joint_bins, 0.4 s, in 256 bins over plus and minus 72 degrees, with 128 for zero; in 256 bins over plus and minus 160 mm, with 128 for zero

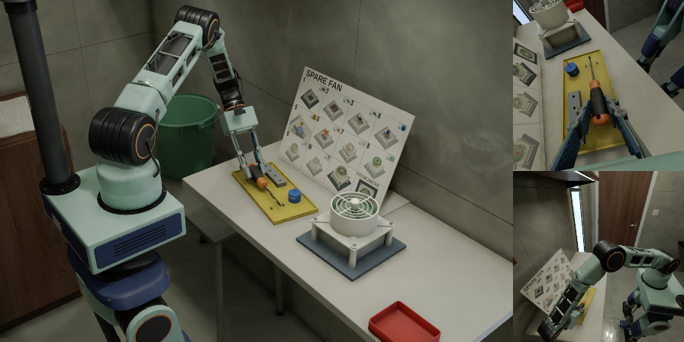R joints -29 65 9 76 -36 77 -23, 481 155 49, -12 -65 -75, -98 20 -1, 33. Torso joints 445. Base. Camera -381 -992 955, 51 67 -54, 80 -61 0

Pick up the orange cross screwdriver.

143 101 136 152 135 107 120 1 128 128 128 128
